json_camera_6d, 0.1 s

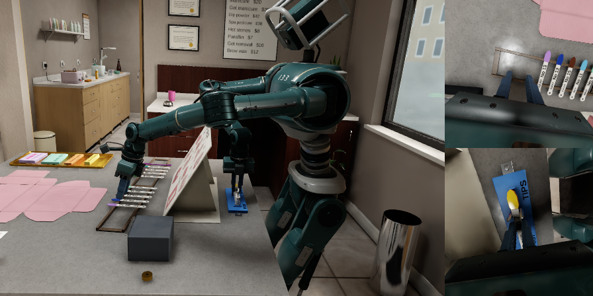R 54 152 1269, -5 92 38, 100 3 6, 12. L -319 143 1072, -32 91 28, 6 -28 96, 28. Base. Camera 547, 5 -96 -28
{"right": {"position": [0.054, 0.152, 1.269], "rotation": [-0.047, -0.380, 0.924, 0.998, 0.029, 0.062], "gripper": 0.012}, "left": {"position": [-0.319, 0.143, 1.072], "rotation": [-0.946, -0.322, -0.038, 0.055, -0.276, 0.960], "gripper": 0.028}, "base": [0.000, 0.000, 0.000]}

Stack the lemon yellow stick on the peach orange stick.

{"right": {"position": [0.053, 0.157, 1.271], "rotation": [-0.046, -0.378, 0.925, 0.998, 0.030, 0.062], "gripper": 0.000}, "left": {"position": [-0.319, 0.142, 1.072], "rotation": [-0.946, -0.322, -0.038, 0.055, -0.276, 0.960], "gripper": 0.028}, "base": [0.000, 0.000, 0.000]}
